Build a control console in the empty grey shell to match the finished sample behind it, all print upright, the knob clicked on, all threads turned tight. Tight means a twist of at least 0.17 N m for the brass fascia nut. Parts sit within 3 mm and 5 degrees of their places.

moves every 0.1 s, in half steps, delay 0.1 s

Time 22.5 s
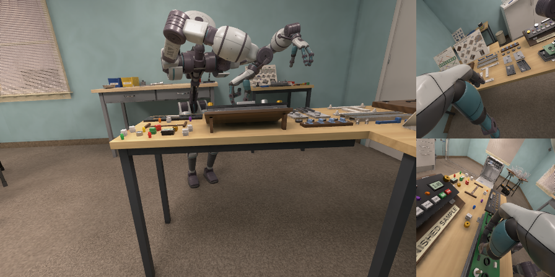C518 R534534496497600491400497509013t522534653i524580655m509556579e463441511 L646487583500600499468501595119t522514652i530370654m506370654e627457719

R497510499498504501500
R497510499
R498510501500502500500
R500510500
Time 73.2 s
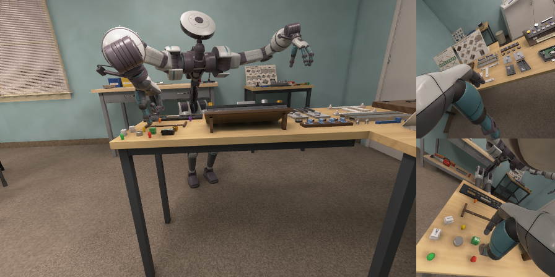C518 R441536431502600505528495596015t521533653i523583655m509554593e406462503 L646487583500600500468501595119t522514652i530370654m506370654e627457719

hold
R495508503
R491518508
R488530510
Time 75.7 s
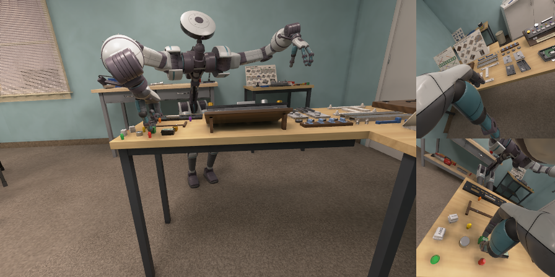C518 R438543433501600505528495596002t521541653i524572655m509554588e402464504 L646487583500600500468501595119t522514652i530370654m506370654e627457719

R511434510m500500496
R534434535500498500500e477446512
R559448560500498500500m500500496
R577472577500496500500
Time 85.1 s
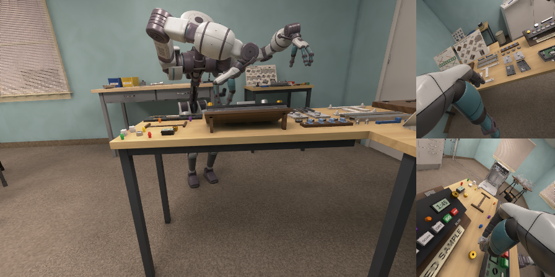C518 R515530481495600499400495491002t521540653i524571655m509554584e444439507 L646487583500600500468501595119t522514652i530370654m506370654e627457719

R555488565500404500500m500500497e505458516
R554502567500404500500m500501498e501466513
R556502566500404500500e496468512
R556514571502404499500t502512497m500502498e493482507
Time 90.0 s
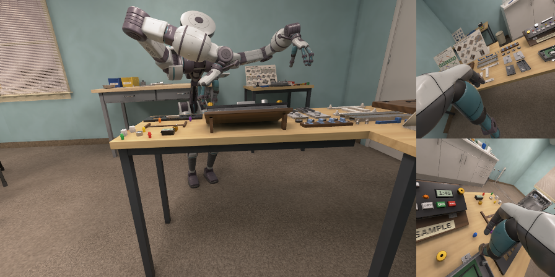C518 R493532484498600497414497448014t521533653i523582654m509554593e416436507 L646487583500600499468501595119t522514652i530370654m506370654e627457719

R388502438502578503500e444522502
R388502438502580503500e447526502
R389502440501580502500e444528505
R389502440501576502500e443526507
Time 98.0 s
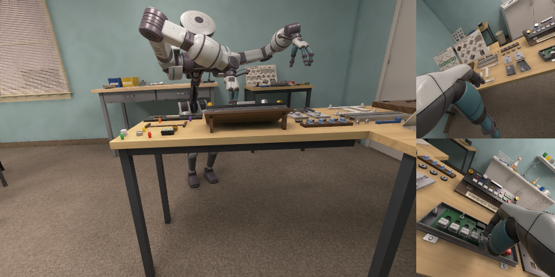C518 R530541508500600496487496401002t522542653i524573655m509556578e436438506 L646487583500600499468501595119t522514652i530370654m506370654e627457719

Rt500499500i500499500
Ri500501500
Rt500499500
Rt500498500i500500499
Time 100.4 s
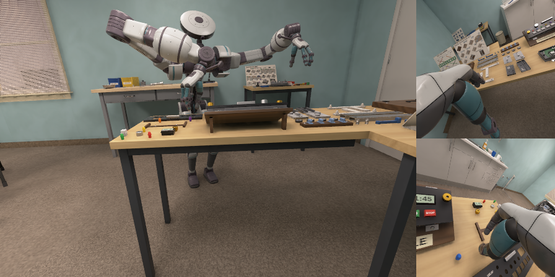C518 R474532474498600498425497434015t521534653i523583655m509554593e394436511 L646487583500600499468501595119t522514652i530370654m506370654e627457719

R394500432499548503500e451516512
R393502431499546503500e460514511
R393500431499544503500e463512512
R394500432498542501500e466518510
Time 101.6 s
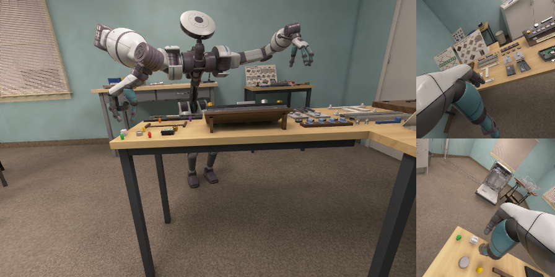C518 R412535436496600501400496505014t521534653i523583655m509554593e372447517 L646487583500600499468501595119t522514652i530370654m506370654e627457719

R500506500
hold
hold
hold
R500506496
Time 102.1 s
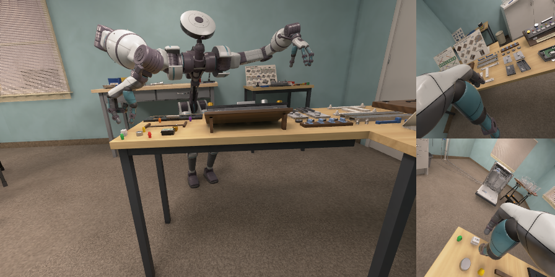C518 R411537435495600500400495505014t521534653i523583655m509554593e372448517 L646487583500600499468501595119t522514652i530370654m506370654e627457719

R498514489
R495528484503500501500
R494538483e517512489
R496534490
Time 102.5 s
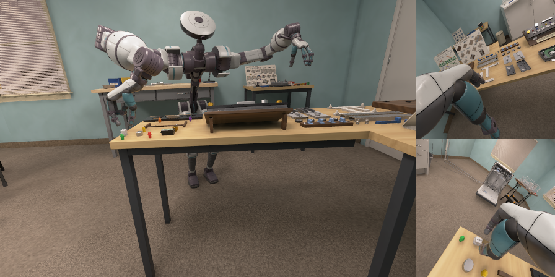C518 R411539434495600500400495505014t521534653i523583655m509554593e374450516 L646487583500600499468501595119t522514652i530370654m506370654e627456719

R498518497
R500506500
hold
hold
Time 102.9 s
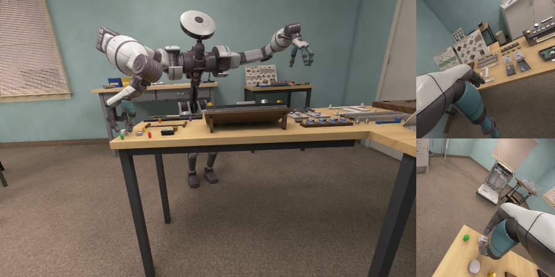C518 R410545432495600501400495505014t521534653i523583655m509554593e376452514 L646487583500600499468501595119t522514652i530370654m506370654e627457719

R500502500
hold
hold
Rt500503500i500498500
Rt500505500i500496500
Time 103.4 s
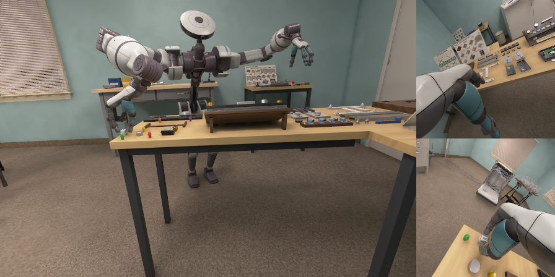C518 R410545432495600501400495505014t521534653i523583655m509554593e375452514 L646487583500600499468501595119t522514652i530370654m506370654e627457719

Rt500505500
Rt500505500i500496500
Rt500505500i500496500
Rt500504500i500496500
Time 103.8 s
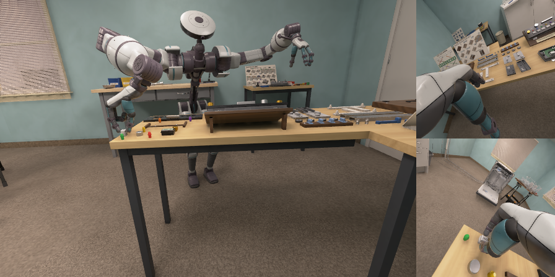C518 R410545432495600501400495505006t521540653i523578655m509554593e375452514 L646487583500600499468501595119t522514652i530370654m506370654e627457719

Rt500505500i501496500
Rt500500499i500501500
Rt500504499i500496499m500500499
Rt501508497i501492497m500499496
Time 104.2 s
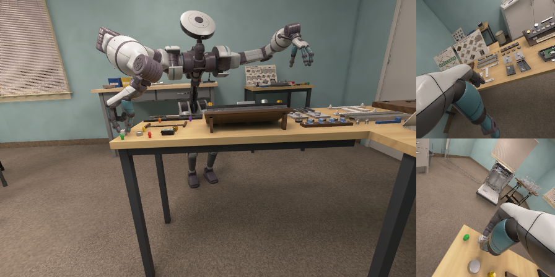C518 R410545432495600501400495505003t521542653i524577655m509554593e375452514 L646487583500600499468501595119t522514652i530370654m506370654e627457719

Rt501511497i502488497
Rm500500496
R500492500m500500496
R500480500m500500496
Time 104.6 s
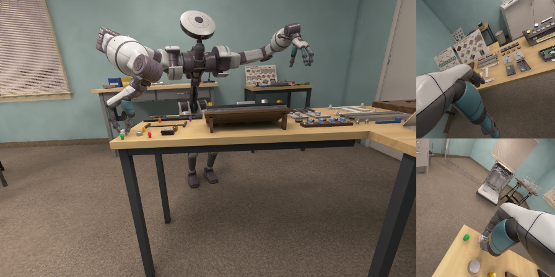C518 R410545432495600501400495505000t522543653i524575655m509554589e375452514 L646487583500600499468501595119t522514652i530370654m506370654e627457719

R501460502500504500500t501511497m500500496
R506438506500510500500m500500496
R526430519500516500500
R558442539500524500500m500500496
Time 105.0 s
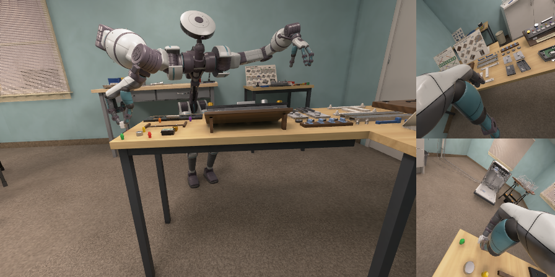C518 R411534433495600501401495510000t522543653i524575655m509554583e375449515 L646487583500600499468501595119t522514652i530370654m506370654e627457719

R585462556500530500500e539480487
R600484565503536501500e552486481
R605500569503540501500m500501498
R605504569503542501500
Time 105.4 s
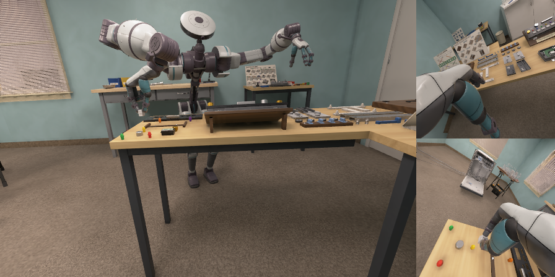C518 R429527445496600501406496533000t521543653i524575655m509554580e382444513 L646487583500600500468501595119t522514652i530370654m506370654e627457719

R604502572504544500500e555506479
R604500572503546498500e561482485
R604502572503550498500e563480487
R604500572503550498500e554492488
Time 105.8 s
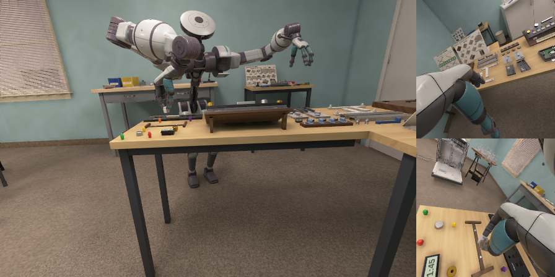C518 R452527460496600502422496562001t521543653i524575655m509555579e394444509 L646487583500600500468500595119t522514652i530370654m506370654e627457719

R604502572503550498500e546504487
R603502570503550498500e540508489
R604502572503550498500e539508490
R604502572502550496500e532500494
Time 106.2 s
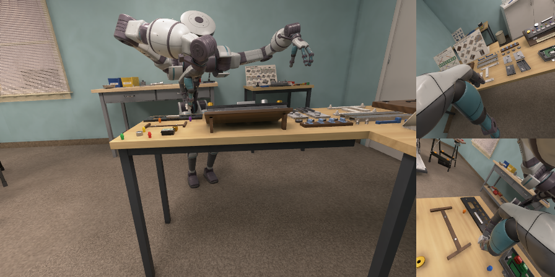C518 R475527476497600503450495587001t521543653i524575655m509555579e404442507 L646487583500600500468500595119t522514652i530370654m506370654e627457719

R604502572502548496500e526510493
R604500572502546496500e524516492
R604502572503544498500
R604500572501540497500
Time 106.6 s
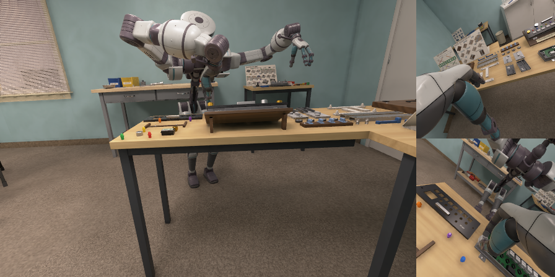C518 R498528491498600504483496598001t521543653i524575655m509555579e412444505 L646487583500600500468500595119t522514652i530370654m506370654e627457719

R603506570501536497500
R600518569502532496500e540504496
R579534554502526496500
R545550531502516496500
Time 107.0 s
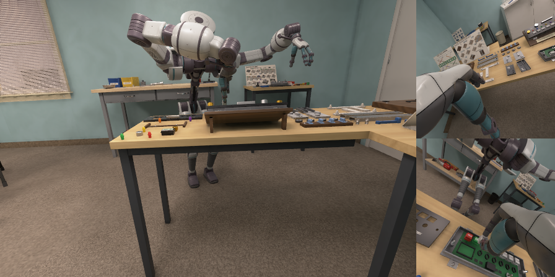C518 R519530505499600504508496600001t521543653i524575655m509555579e421444504 L646487583500600499468501595119t522514652i530370654m506370654e627457719

R517548513502510496500
R504532502
R500516500
R500506500499500498500
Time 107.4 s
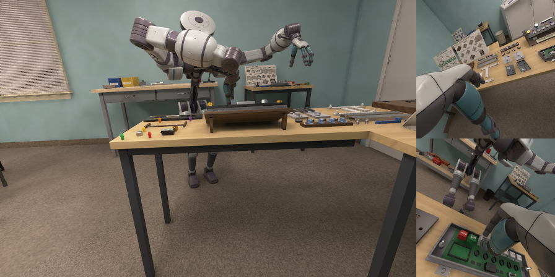C518 R523538508501600505514495599001t521543653i524575655m509555579e424448503 L646487583500600500468501595119t522514652i530370654m506370654e627457719

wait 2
R500500500
Rt502510497m500501500
hold
R501504497500502500500
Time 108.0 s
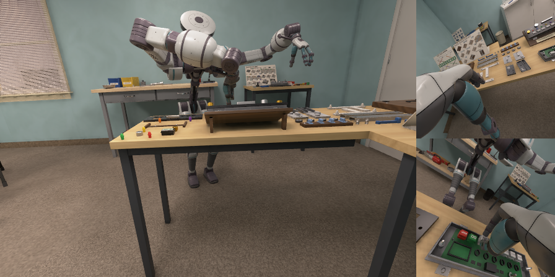C518 R523538508501600505514495599001t521543653i524575655m509555579e423448503 L646487583500600499468501595119t522514652i530370654m506370654e627457719

R500512496500504500500
R498516497502506499500
R498514497
R499508498
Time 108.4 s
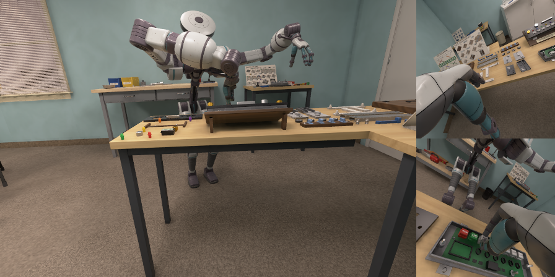C518 R523540508501600505517495598001t522543653i524575655m509556579e423450503 L646487583500600499468501595119t522514652i530370654m506370654e627457719

hold
hold
hold
Rt501505499i501495499
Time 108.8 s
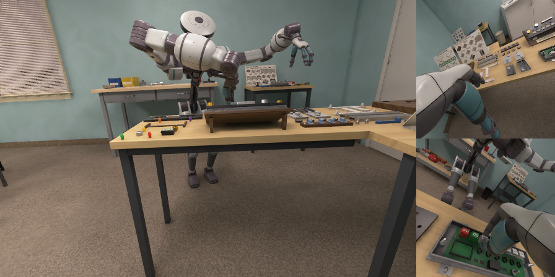C518 R523541507502600505517494598001t522544653i524575655m509556579e423451503 L646487583500600499468501595119t522514652i530370654m506370654e627457719

Rt499500500i500499500
Rt500499500i500501500
hold
Rt501499500i500501500
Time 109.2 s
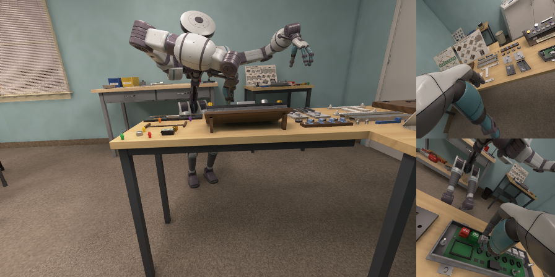C518 R523541507502600505517494598003t521543653i524576655m509556579e423451503 L646487583500600499468501595119t522514652i530370654m506370654e627457719

Ri500501500
Rt500496500i499503500
Rt500497500
Ri499503500
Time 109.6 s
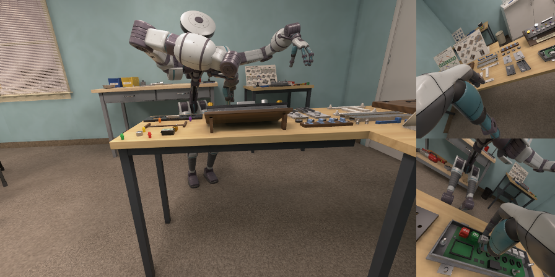C518 R523541507502600505517494598005t522541653i524577655m509556579e423451503 L646487583500600499468501595119t522514652i530370654m506370654e627457719

Ri500503500
R500496500
R500488500i500503500
R500474500t500499500i500501500m500499504
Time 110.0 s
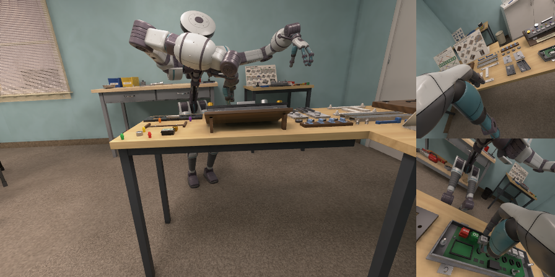C518 R523541507502600505517494598009t522539653i524580655m509556579e423450503 L646487583500600499468501595119t522514652i530370654m506370654e627457719

R500458500i500499500m500500507
R500456500t500498500m500500507e499474506
R500466500m500500505e499476506
R501482502501500502500
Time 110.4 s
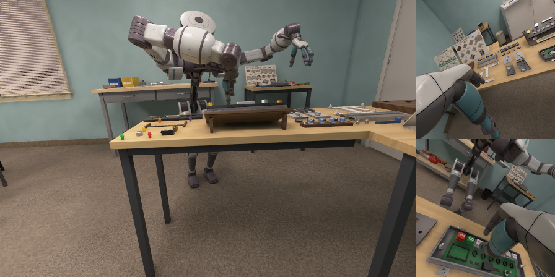C518 R523532507502600505517495598010t522537653i524580655m509555586e422446504 L646487583500600499468501595119t522514652i530370654m506370654e627457719

R500494500m499500503
hold
Rm500500503
Rm500500503
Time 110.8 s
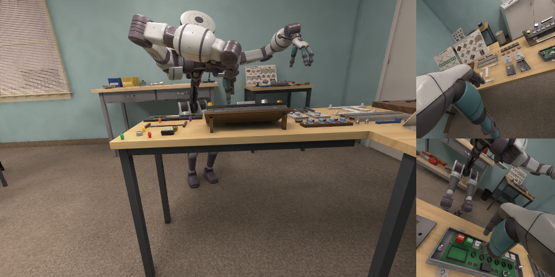C518 R523531507501600506517494598010t521537653i524580655m509555590e422445504 L646487583500600499468501595119t522514652i530370654m506370654e627457719

Rt500499501i499502501
Rt499488502i498514502
Rt499471503i498528502m500500501
Rt501461500i499541498
Rt501462497i500532497m500499501
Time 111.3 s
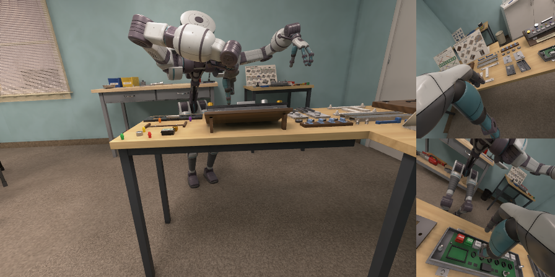C518 R523531507501600506517494598039t520518656i522600657m508555592e422445504 L646487583500600499468501595119t522514652i530370654m506370654e627457719

Rt501475496i500522496
hold
hold
hold
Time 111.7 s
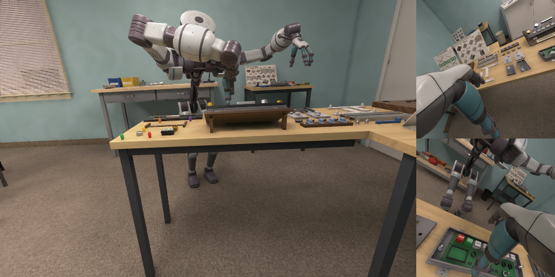C518 R523531507501600506517494598083t522487652i521627653m508554593e422445504 L646487583500600499468501595119t522514652i530370654m506370654e627457719

hold
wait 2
R500488500t500507501i500496501
R495474496498498501500t500511501i500493501
R480466479497490499500t500513501i500491501
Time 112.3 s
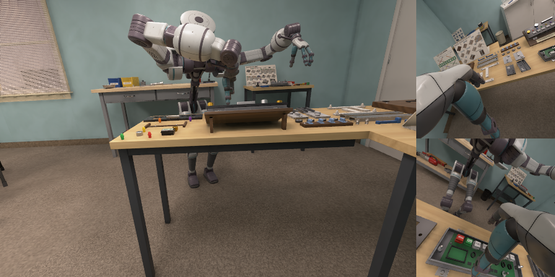C518 R523529507501600506517494598078t522490653i522623655m508554593e422444504 L646487583500600499468501595119t522514652i530370654m506370654e627457719

R463466460496482500500t500512500i500492499
R441478436494470501500t500511500i500496498
R428492420489458502500t500511500e492492503
R420500411488450503500t500509498i500497499e497492502
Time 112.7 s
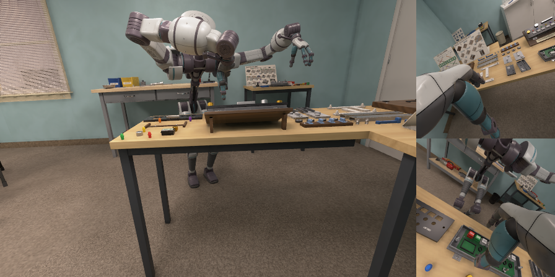C518 R513523497501600501499499600057t522506653i522611655m508554593e419442505 L646487583500600499468501595119t522514652i530370654m506370654e627456719

R418500410485444507500t501510491i500494500e499490503
R416500411485440510500t502511484i500491496e499490503
R416500411481436512500t502510482i501489490e496484505
R415500409480434513500t501505489i502490485e490480506
